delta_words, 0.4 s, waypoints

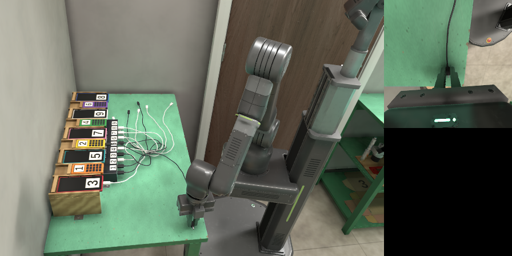R 96 880 640, 0 100 0, 97 0 25, 11. Camera 895, 7 61 79, 99 -11 0

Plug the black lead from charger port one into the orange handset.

R up 12 tipaway 0 close 11
